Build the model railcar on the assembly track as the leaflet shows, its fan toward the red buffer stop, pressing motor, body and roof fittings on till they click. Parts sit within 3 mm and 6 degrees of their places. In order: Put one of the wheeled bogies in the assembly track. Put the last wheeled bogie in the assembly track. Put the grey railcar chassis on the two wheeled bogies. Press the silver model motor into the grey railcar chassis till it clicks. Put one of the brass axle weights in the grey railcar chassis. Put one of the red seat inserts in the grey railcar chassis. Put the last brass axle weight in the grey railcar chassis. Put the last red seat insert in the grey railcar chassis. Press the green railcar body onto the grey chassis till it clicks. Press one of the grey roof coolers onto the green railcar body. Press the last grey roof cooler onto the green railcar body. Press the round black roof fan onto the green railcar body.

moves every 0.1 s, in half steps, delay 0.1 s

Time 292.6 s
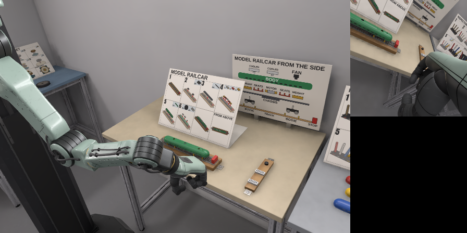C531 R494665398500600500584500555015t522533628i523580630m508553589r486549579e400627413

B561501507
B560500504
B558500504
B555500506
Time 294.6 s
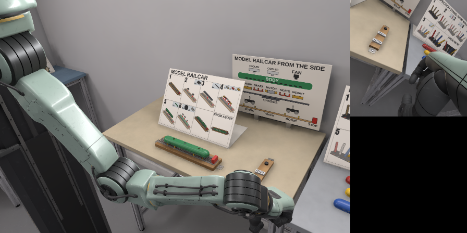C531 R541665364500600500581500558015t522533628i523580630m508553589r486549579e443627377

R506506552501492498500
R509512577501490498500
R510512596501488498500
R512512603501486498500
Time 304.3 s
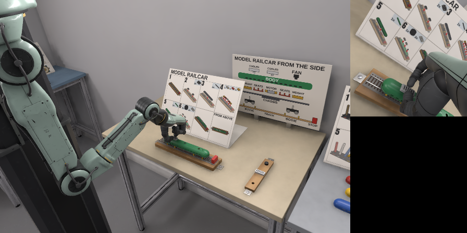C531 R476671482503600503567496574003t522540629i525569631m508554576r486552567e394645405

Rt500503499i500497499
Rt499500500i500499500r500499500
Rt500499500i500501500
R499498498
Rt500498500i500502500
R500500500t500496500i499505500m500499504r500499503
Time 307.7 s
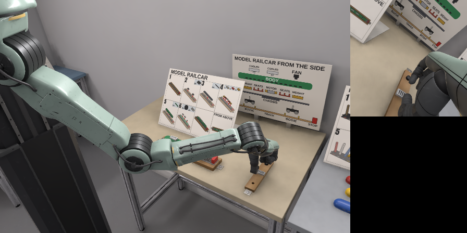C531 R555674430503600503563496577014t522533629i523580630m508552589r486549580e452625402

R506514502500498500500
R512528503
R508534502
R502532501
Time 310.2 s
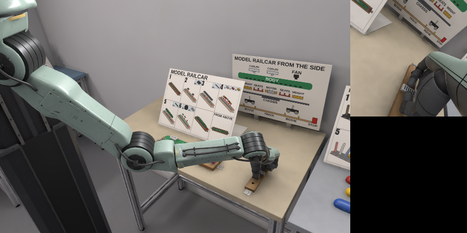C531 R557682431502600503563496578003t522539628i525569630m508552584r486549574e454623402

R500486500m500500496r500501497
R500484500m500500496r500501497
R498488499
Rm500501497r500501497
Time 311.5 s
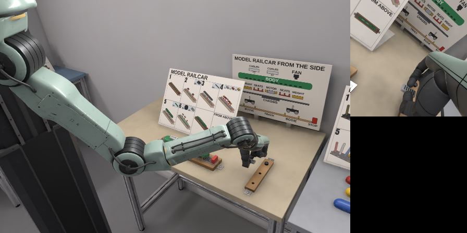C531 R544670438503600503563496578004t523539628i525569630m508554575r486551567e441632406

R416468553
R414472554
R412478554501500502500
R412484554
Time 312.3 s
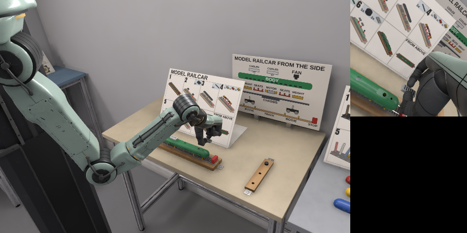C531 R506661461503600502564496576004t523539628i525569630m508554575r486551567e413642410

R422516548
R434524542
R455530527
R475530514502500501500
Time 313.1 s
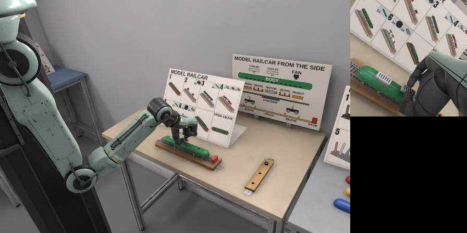C531 R487668473503600503565496576004t523539628i525569630m508554575r486551567e400644407

R500502500
R500504500
R500506500
R500506500
R500508500
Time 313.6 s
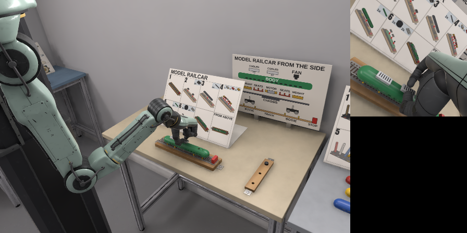C531 R488669473503600503565496576004t523539628i525569630m508554575r486551567e400645407

R501508498
R501506498
R500504500
hold
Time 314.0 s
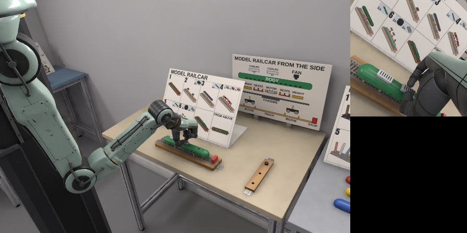C531 R488671473503600503565496576004t523539628i525569630m508554575r486551567e399645407

hold
hold
R500504500500498500500
R498506499
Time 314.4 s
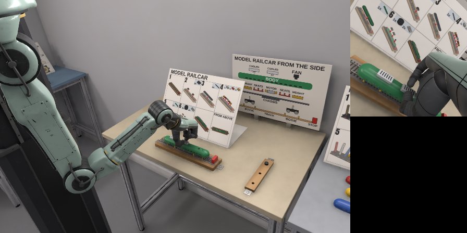C531 R488671473503600503564496576004t523539628i525569630m508554575r486551567e399645407

R498506499
R498506499
R498506499
hold
hold
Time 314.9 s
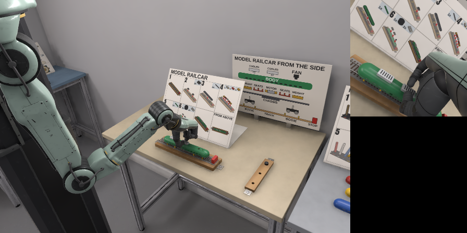C531 R488671473503600503564496577004t523539628i525569630m508554575r486551567e399645407

R498502499
R498500499
R498496499
R498494499
R498494499
Rt500505499i501494497
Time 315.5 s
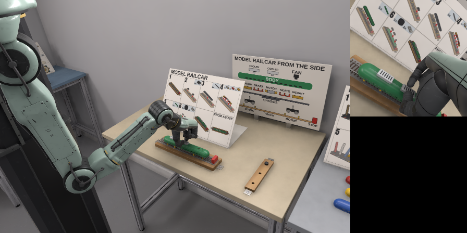C531 R487671473502600503564496576003t523539628i525569631m508554575r486551567e399645407

hold
R500498500
hold
hold
Rt500502499i501497498
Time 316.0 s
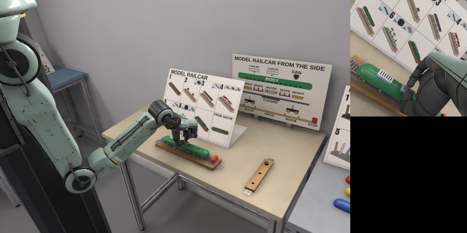C531 R487671473502600503564496577003t522539629i524569631m508554575r486551567e399645407

R500498500500498500500t500500499i500499500
Rt500499500i500501500
R500498500500500500500
Rt500498500i500502500
Rt500497500i499505500m500499504r500499504
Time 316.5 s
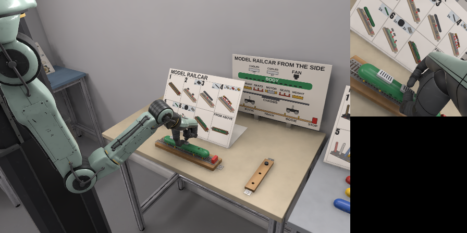C531 R488670473503600503564496577005t522538628i525570631m508554575r486551567e400645407

Rt500497500i499506499m500499507r500499506
Ri499504500m500500507r500499507
R501498498t500500501i500502500m500500507r500499507
R510482494t500497500i500504500m500500507r500499506
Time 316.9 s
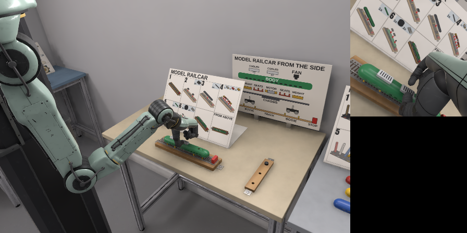C531 R488670473502600503564496577010t522536629i524576631m508553584r486550575e400645407

R524466490r500499504
R554466478t500498500r500499502
R582476467m500500501r500499501
R596484463
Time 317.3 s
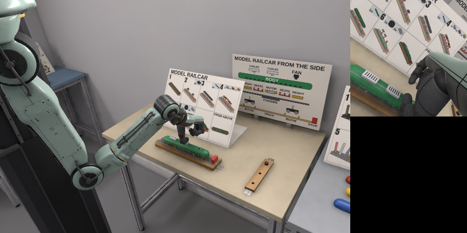C531 R499664468502600503564496577014t522533629i524579630m508553589r486548579e410643410

R598490461
R596494461
R596498461
R596502461
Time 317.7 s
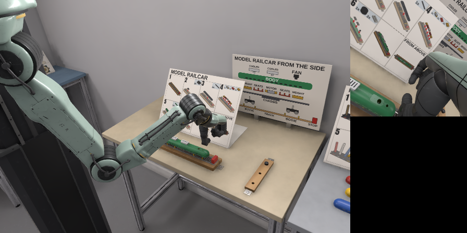C531 R520662460502600503564496577014t522533629i524579630m508553589r486548579e427638411

R596506461
R596510461
R596514461
R594518462
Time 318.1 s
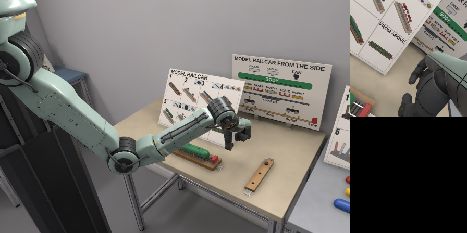C531 R542665451501600503564497577014t522533629i524579630m508553589r486548579e444630410

R592522462
R585526466
R572528473
R549528481
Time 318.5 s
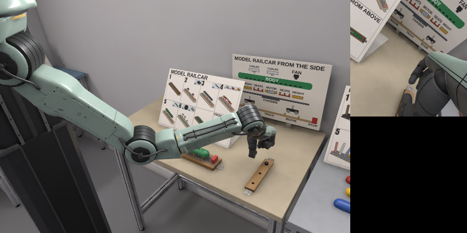C531 R561670443501600503564497577014t522533629i524579630m508553589r486548579e459619408

R528526489
R511516497
hold
R498500501499498498500
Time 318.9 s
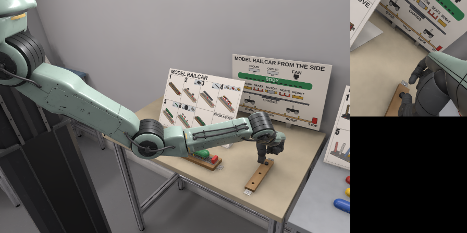C531 R564674442502600503564496577014t522533629i524579630m508553589r486548579e462616407

hold
R500500500500500500500
hold
R502502501
R506516500
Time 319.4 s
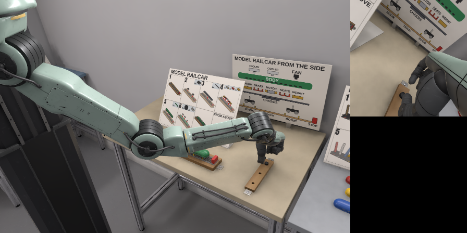C531 R564674442502600503563496577014t522533629i524579630m508553589r486548579e462616407

R511528499502500501500
R509534498
R502532499
R500524500
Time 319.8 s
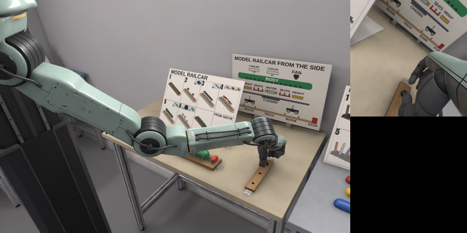C531 R566680442502600504563496577014t522533629i524579630m508553589r486548579e465613407

R498516499
hold
hold
R500500500
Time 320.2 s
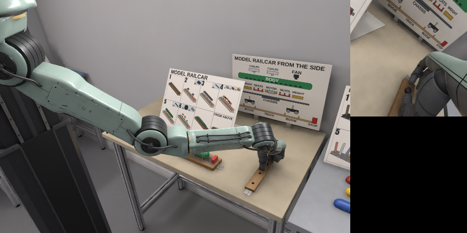C531 R566683442502600504563496577014t522533629i524579630m508553589r486548579e465613407

hold
Rt500502500i500498500
R500500500t500505500i500495500
R500500500500498500500
Ri500495500
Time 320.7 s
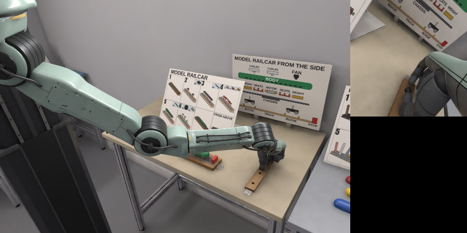C531 R566683442502600503563496578008t522537629i524575630m508553589r486548579e465613407

Ri501495500
R500500500500502500500t500501500i501495500
Rt500502500i501495500
Rt500503500i500495500
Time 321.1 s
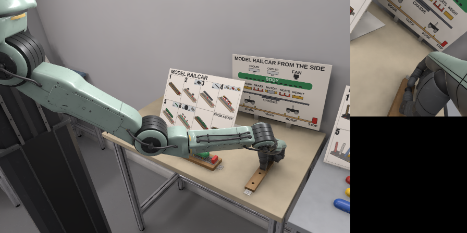C531 R566683442502600503563496577003t522539629i525569631m508553589r486548579e465613407

Rt500499500i500499500
Rt500502498i500498498m500500499r500500499
Rt501504497i501497497m500500496r500500496
hold
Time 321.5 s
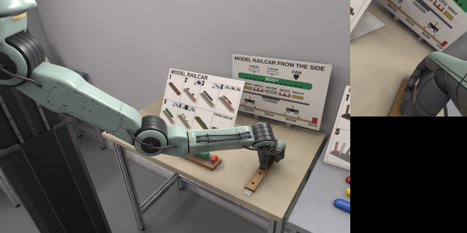C531 R566683442502600503563496577002t522539628i525568630m508553587r486548578e465613407

Rt501505498i501495498m500500496r500500496
R498494499t500505499m500500496r500500497
R500490500m500500496r500500497
R500484500m500500496r500501497
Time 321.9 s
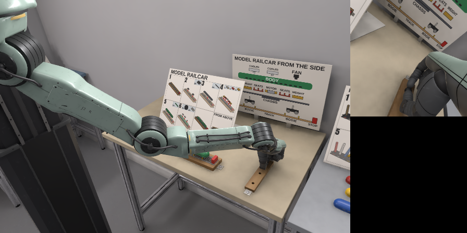C531 R566682442502600503563496577001t522540628i525568630m508553582r486548573e465614407

R500480500m500500496r500501497
hold
R500496500m500500497r500501497
hold
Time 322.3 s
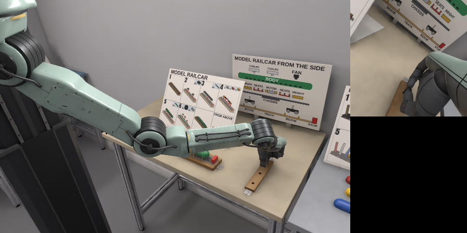C531 R566680442502600503563496577001t522540628i525568630m508553578r486549570e464614407

Rm500501498r500501498
R498498501
R486484504r500502499
R473468509
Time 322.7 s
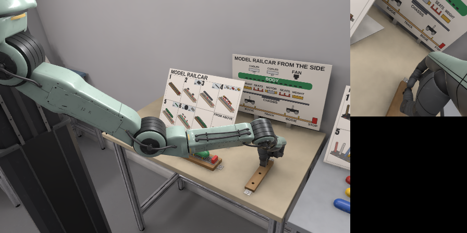C531 R565678442502600503563496577002t522540628i525568630m508554576r486551568e463615407

R454464514
R441468517
R432472520
R423470524
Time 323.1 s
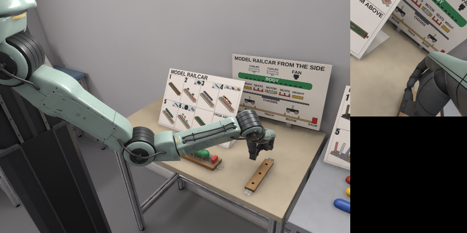C531 R553671446503600503563495577002t522540628i525568630m508554576r486552567e451625408

R416472526
R409476528
R404480529
R404484531
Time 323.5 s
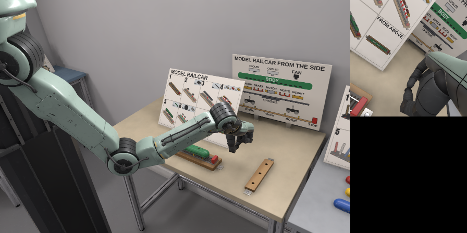C531 R533665452503600503563495577002t522540628i525568630m508554576r486552567e435635410

R404490531499500502500
R403496528
R407502528
R416510526
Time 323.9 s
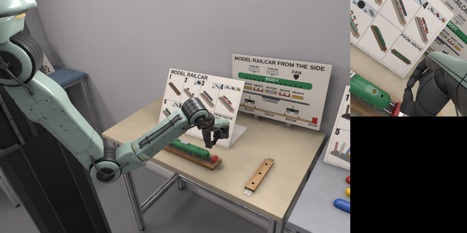C531 R510664459504600503564495577002t522540628i525568630m508554576r486552567e418641409

R431516522
R456524515
R477524506
R491514502
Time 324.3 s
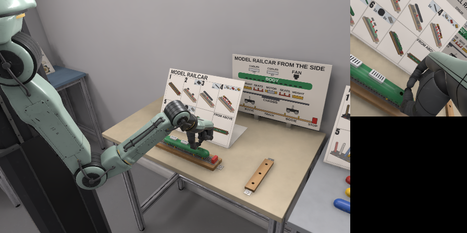C531 R501668461503600503564496577002t522540628i525568630m508554576r486552567e409643408

hold
hold
R502502501
R502504501500498500500
R500506500
